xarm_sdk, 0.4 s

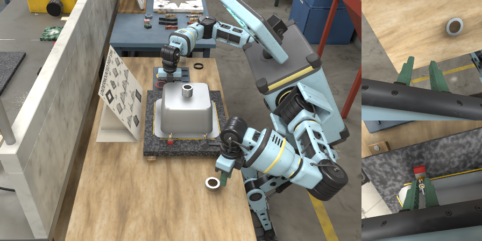R 551 -172 86, 0 7 -100, -100 0 0, 13. L 371 486 190, 0 0 -100, -53 -85 0, 31. Base. Camera 580 1259 1076, -5 -77 -63, -100 4 3
right.set_servo_cartesian([551.3, -171.6, 86.1, -179.9, 3.9, -90.0])
right.set_gripper_position(97)
left.set_servo_cartesian([371.1, 485.7, 190.1, -180.0, -0.2, -31.8])
left.set_gripper_position(239)
base.move(0.0, 0.0, 0.0)

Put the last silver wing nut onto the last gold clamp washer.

right.set_servo_cartesian([551.3, -171.6, 78.7, -179.9, 3.9, -90.0])
right.set_gripper_position(3)
left.set_servo_cartesian([371.0, 485.6, 190.3, -180.0, -0.2, -31.8])
